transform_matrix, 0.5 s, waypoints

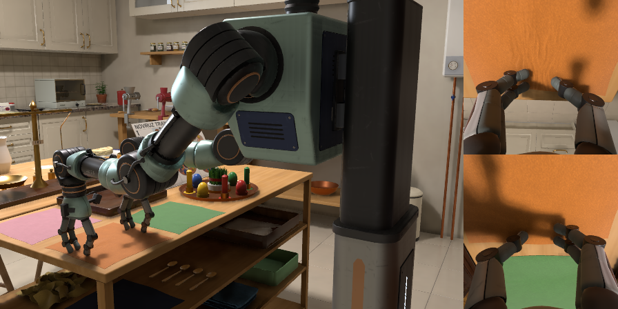R 623 -101 777, 1 4 -100, 100 1 1, 40, tips 0 -29 145, 12 28 147, -12 28 146. L 621 106 776, 0 -4 -100, -100 -1 0, 34, tips 0 25 144, 12 -26 146, -12 -26 146. Base. Camera -322 814 1226, 54 -82 -18, -84 -55 0
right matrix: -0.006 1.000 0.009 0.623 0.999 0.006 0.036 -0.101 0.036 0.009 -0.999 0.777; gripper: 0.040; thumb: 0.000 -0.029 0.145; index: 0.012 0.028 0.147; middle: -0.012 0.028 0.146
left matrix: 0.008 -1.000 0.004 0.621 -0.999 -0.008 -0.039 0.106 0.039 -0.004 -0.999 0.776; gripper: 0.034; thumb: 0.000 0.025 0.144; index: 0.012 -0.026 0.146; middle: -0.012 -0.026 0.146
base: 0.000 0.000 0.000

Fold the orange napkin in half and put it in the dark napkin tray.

right matrix: -0.006 1.000 0.000 0.622 0.999 0.006 0.037 -0.101 0.037 0.000 -0.999 0.772; gripper: 0.006; thumb: 0.000 -0.011 0.140; index: 0.012 0.013 0.144; middle: -0.012 0.012 0.144
left matrix: 0.008 -1.000 -0.003 0.620 -0.999 -0.008 -0.040 0.106 0.040 0.004 -0.999 0.773; gripper: 0.033; thumb: 0.000 0.025 0.145; index: 0.012 -0.024 0.147; middle: -0.012 -0.026 0.147
